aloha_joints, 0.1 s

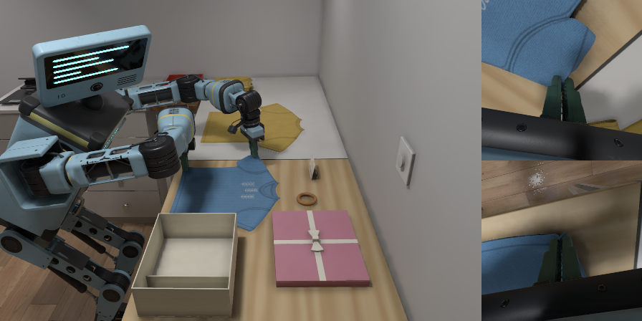R joints 133 4 -92 101 97 -85 96, 409 71 841, 0 3 -100, -1 100 3, 4. L joints 130 20 -92 65 -89 90 -108, 660 146 850, 7 1 -100, -45 89 -3, 4. Torso joints 278. Base. Camera 694 -1177 1581, -6 87 -50, 100 4 -4
[2.274, 0.357, -1.599, 1.140, -1.548, 1.563, -1.890, 0.04, 2.324, 0.065, -1.604, 1.761, 1.701, -1.491, 1.684, 0.04, 0.278, 0.000, 0.000, 0.000]

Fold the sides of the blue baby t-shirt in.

[2.318, 0.373, -1.588, 1.182, -1.564, 1.573, -1.900, 0.04, 2.341, 0.072, -1.564, 1.754, 1.729, -1.505, 1.675, 0.04, 0.278, 0.000, 0.000, 0.000]
